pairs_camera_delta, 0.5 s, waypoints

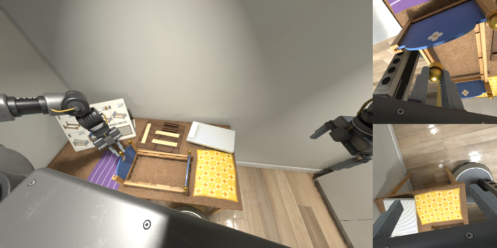R 486 94 436, 0 64 77, -8 77 -64, 110. L -335 141 627, 31 79 52, 67 -57 47, 20. Base. Camera 818, 0 -64 -77

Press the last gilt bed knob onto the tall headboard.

R: position x=+0 y=+0 z=+0 | L: position x=-30 y=+93 z=-35 rotation rx=-0.3 ry=+10.0 rz=+11.9 grip=-20 | base forward=+0 left=+0 turn_left=+0.0
